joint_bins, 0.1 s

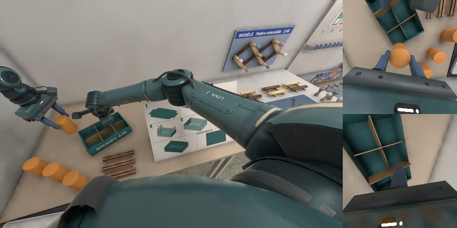R joints 80 -3 -103 55 -115 56 -34, 614 65 943, 46 11 -88, 85 21 48, 0. L joints 92 29 -102 55 107 -77 85, 608 213 1022, 0 -17 -99, -87 49 -9, 51. Torso joints 492. Base. Head -28 47. Camera 100 -38 1419, 61 -32 -73, -46 -89 0

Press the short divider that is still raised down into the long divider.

126 128 127 126 127 126 128 0 128 128 128 128 128 128 128 98 128 128 128 128 128 128
